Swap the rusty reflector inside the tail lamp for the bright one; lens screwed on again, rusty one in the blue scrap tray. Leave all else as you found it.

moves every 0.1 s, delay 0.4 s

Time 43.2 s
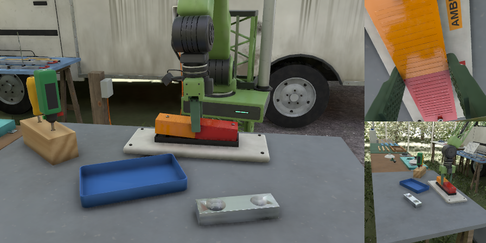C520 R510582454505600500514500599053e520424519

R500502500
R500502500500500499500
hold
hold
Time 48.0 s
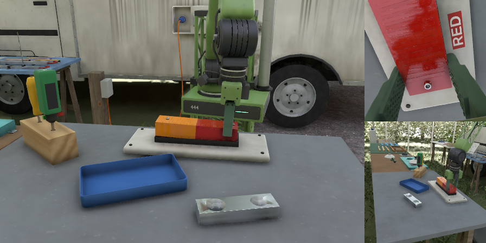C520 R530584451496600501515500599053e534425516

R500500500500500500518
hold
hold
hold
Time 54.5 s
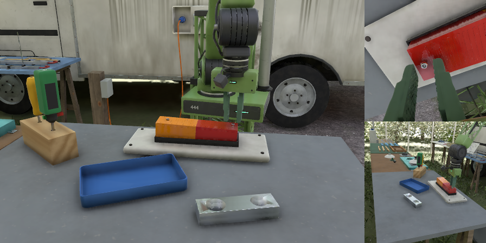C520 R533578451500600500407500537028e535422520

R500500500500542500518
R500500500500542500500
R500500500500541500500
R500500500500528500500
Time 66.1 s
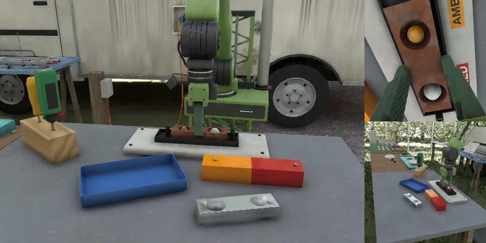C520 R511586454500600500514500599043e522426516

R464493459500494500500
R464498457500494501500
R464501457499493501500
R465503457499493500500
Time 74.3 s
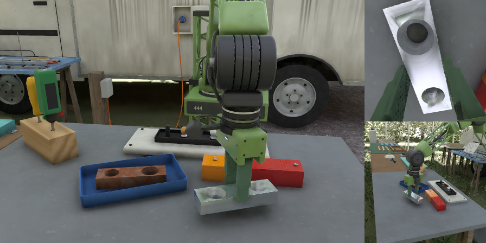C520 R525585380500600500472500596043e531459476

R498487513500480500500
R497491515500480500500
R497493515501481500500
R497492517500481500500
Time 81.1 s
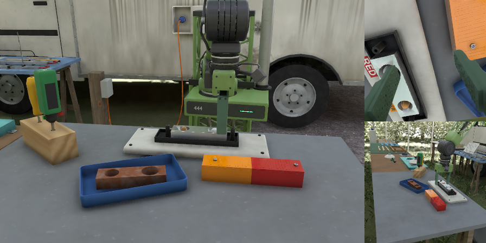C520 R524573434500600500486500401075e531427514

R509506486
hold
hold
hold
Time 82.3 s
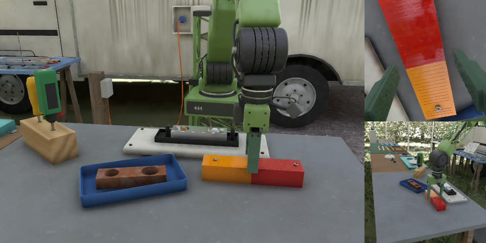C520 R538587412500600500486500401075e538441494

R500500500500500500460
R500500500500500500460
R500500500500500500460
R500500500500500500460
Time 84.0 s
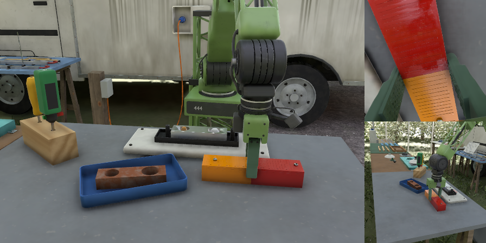C520 R538592412500600500486500401053e538444491

R474470539
R471477542
R470484545
R469493546
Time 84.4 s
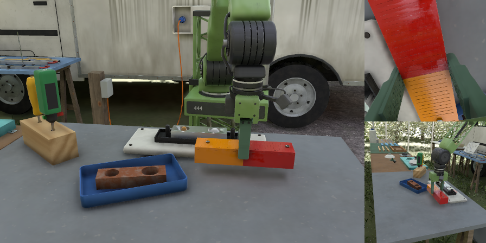C520 R533581420500600500486500401053e536437498

R469498546
R472502541
R478503534
R488502519
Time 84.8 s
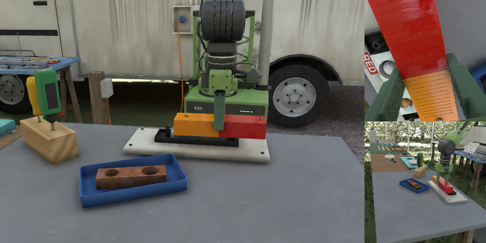C520 R521573438500600500486500401053e530426514

hold
R500500500
R500501500500501500500
R500500500
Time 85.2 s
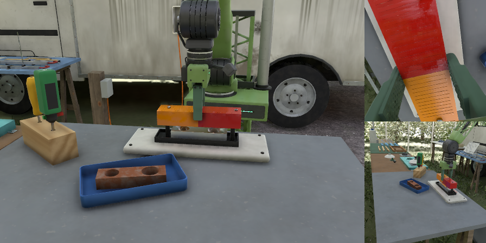C520 R511574452500600500486500401053e524421524

hold
hold
R499503500
R499509500
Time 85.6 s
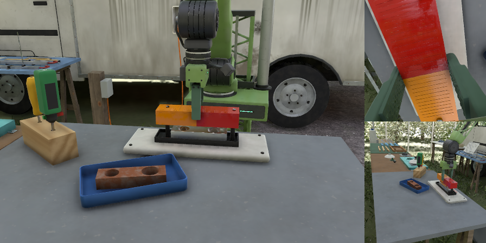C520 R510574454500600500485500401053e523420525

R500518500
R500524500
R500522500
R500514500
R500507500
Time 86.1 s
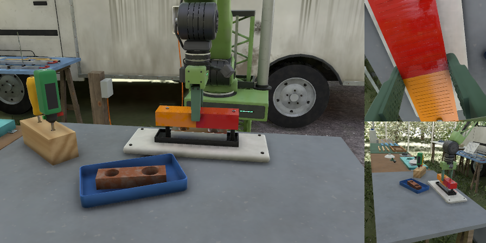C520 R509576454500600500485500401053e523421524

R500506500
hold
hold
hold
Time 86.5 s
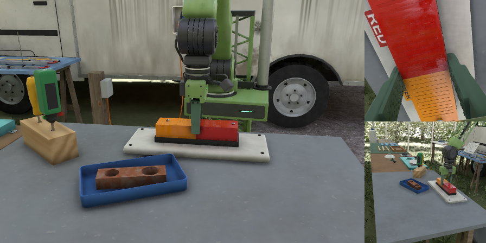C520 R509584454500600500485500401054e521425518

hold
hold
hold
hold
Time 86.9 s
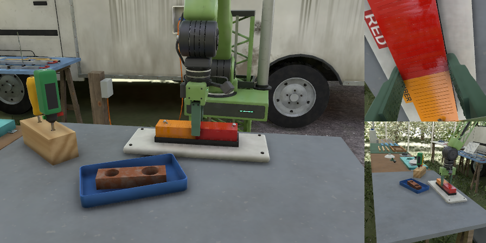C520 R509585454499600500485500401053e522425517

R500502500500499500500
hold
R500501500
R500499500
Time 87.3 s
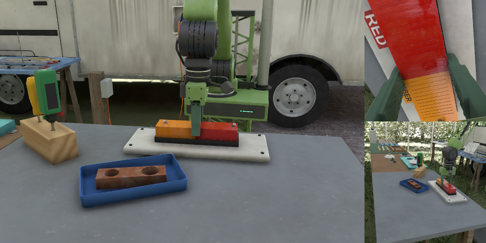C520 R510585454499600500485500401053e522425517

R500497500
R500496500
R500497500
R500498500
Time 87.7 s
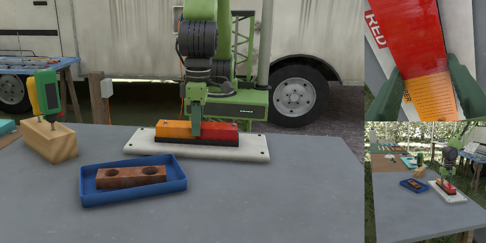C520 R510585454500600500485500401053e522425517

R500498500
hold
R500498500500500500500
hold
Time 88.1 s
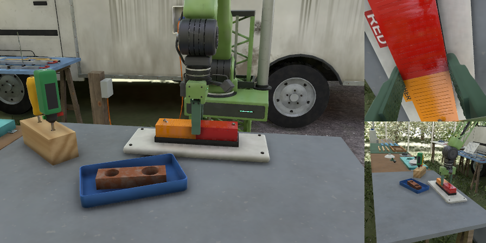C520 R510584454499600500486500401053e522425518

hold
hold
R500501500
hold
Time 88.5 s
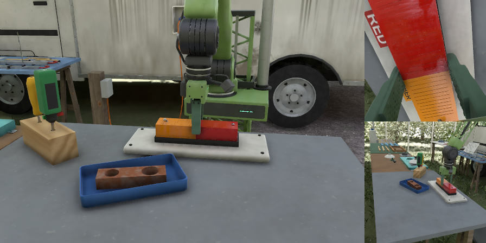C520 R510584454499600500486500401053e522425518

R501502500
R501502500
R500503500
hold
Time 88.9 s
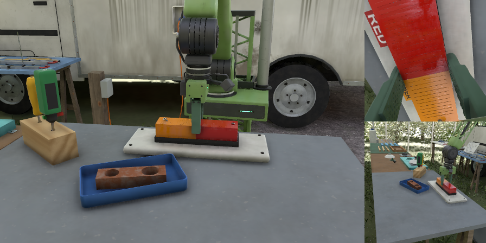C520 R510584454499600500485500401053e522425518

R500502500
R500502500
hold
hold
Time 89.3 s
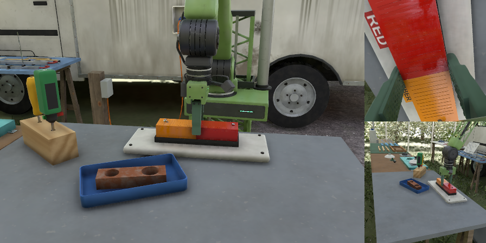C520 R510584454499600500486500401053e522425517

hold
R500500500500500501521
R500498500
R500488500
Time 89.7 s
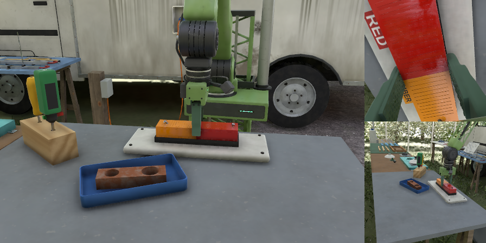C520 R510585454500600500486500401053e522425517

R499478501500499500500
R496476502502495496500
R492482501505491493490
R489489502506488490500
R489493503506486489482
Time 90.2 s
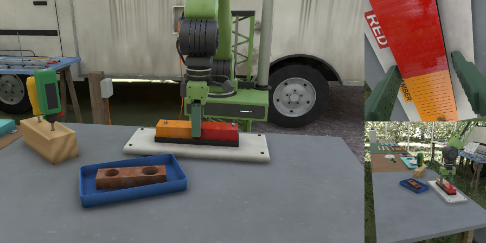C520 R510583454499600500486500401074e522424518

R487496503505486488500
R488497502505486487489
R488497503504486487500
R488499503504486487489
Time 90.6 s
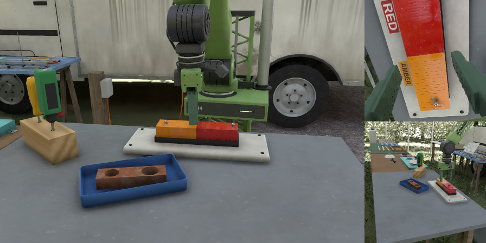C520 R507575455507600506497506400064e519423522

R488500503503487487500
R488501503503487487488
R488502503502487486500
R487503502502487485488
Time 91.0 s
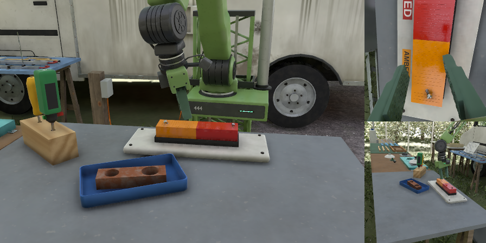C520 R502573456523596516520512403046e510426519

R488503503501488486500
R489504502501489487500
R492504502501492489500
R493504501500495492500
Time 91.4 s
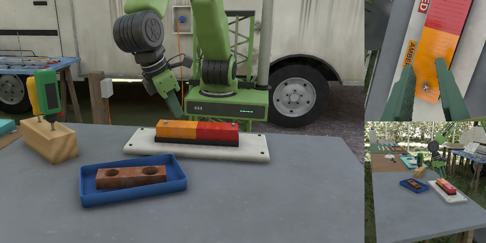C520 R497574457537589526541510409027e502432513

R497502501500497496500
hold
hold
hold
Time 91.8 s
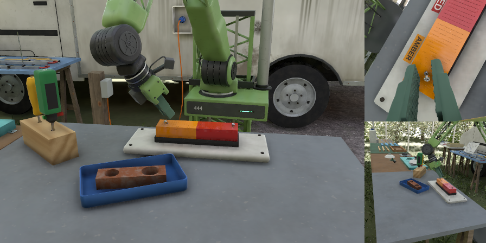C520 R492575458549580534556502417018e493438507

R500505501500500501496
R500509501
R500510500
R500508500
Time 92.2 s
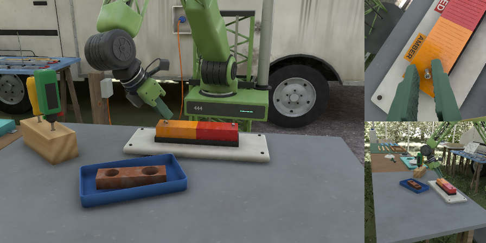C520 R491576458551579536558500419018e491440506

hold
hold
hold
R500500500500500500486
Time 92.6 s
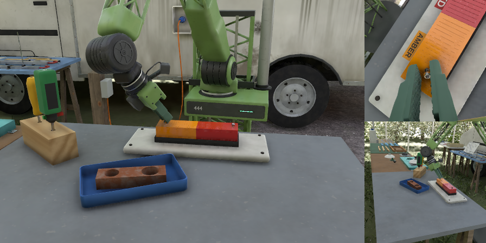C520 R491578458550579536558500419014e491441504

hold
hold
hold
hold
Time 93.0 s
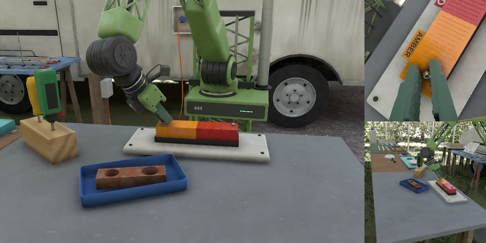C520 R491580458550579536558500419013e491441504

hold
hold
hold
R500500500499500502500
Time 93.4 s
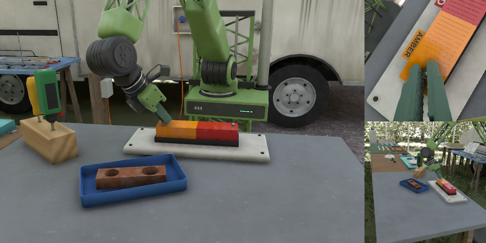C520 R491580458550579536558500419007e491441504

R500501500497501505500
R500501500494501508500
R499501499493500509500
R500500499492500511500
R500500499492500512500
R500500500491500513500
R499501499491500513500
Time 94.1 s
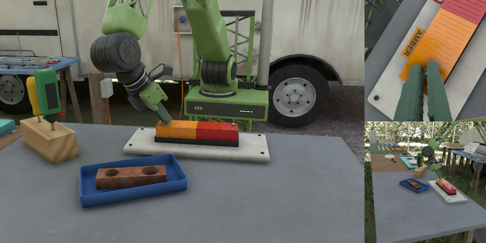C520 R491580458545584532557500418007e493439506

R499500500491499513500
R499501500491499513500
R499501499491500513500
R500501499492500512500
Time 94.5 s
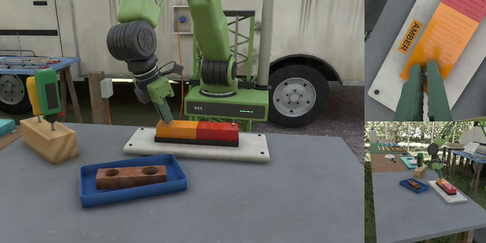C520 R491580458530593521557500418007e500432513

R499501500492500512500
R499501499492500511500
R500500499493500510500
R499500500494500509500
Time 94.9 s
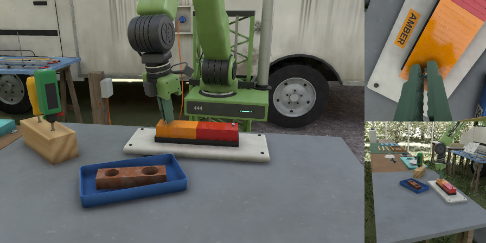C520 R491581458512599508558500418007e507426519

R500500500
R500500500499500502500
hold
hold
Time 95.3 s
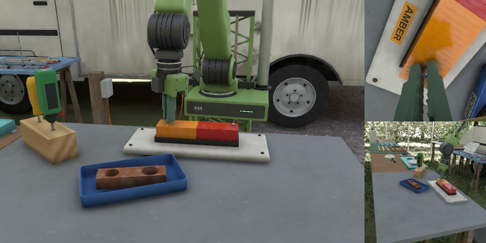C520 R490581458496600497558500418007e512423523

R500501500
R500502500
hold
R500501500500500500510
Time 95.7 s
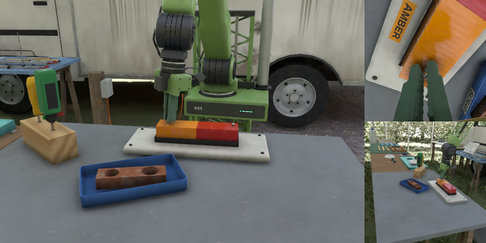C520 R490581458491599494558500418007e514422524

R500501500500500500507
hold
hold
hold
